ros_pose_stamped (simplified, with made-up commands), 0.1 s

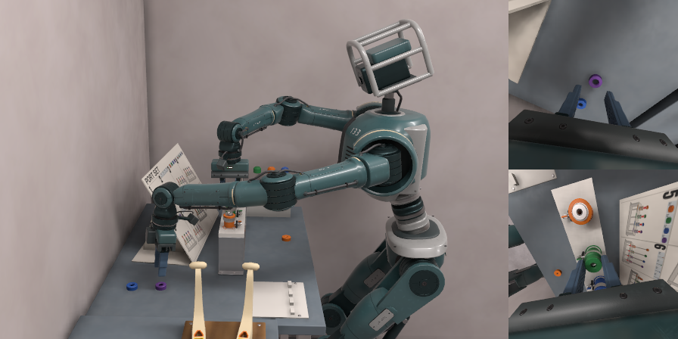R 484 114 940, -2 0 -100, 99 14 -2, 30. L 630 365 821, 11 4 -99, -47 88 -2, 44. Base. Camera 189 1678 1525, 14 -95 -29, -99 -15 2
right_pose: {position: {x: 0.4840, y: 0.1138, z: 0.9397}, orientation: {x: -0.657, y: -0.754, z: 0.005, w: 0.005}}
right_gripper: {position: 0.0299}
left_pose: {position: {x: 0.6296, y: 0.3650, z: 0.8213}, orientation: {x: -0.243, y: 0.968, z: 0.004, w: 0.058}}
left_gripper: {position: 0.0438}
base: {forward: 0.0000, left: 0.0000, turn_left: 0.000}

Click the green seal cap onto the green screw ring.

right_pose: {position: {x: 0.4835, y: 0.1133, z: 0.9301}, orientation: {x: -0.656, y: -0.755, z: 0.005, w: 0.005}}
right_gripper: {position: 0.0179}
left_pose: {position: {x: 0.6295, y: 0.3651, z: 0.8212}, orientation: {x: -0.243, y: 0.968, z: 0.004, w: 0.058}}
base: {forward: 0.0002, left: 0.0000, turn_left: 0.000}
